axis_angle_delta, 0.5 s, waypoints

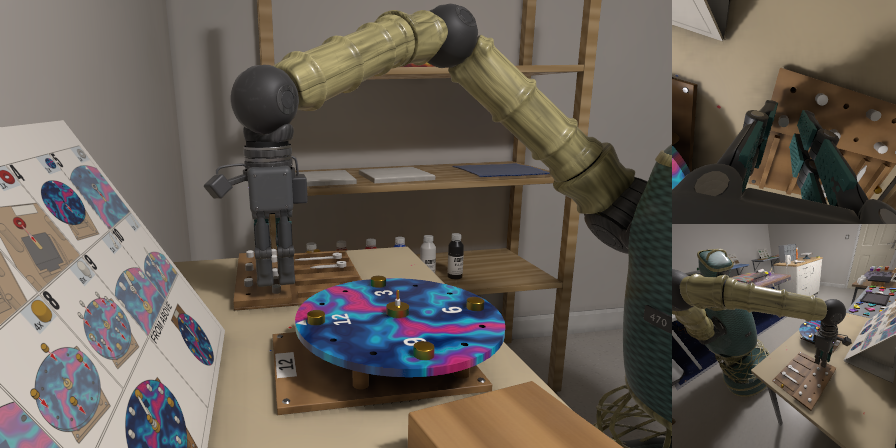R 816 -69 51, -1 -1 -100, -9 -100 1, 28. Camera 889 598 284, -23 -94 -25, -97 24 -2

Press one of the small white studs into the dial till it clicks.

position: 0.0 -0.1 -1.0; rotation: -0.39 -0.67 -0.63 0.5; gripper: 1.8
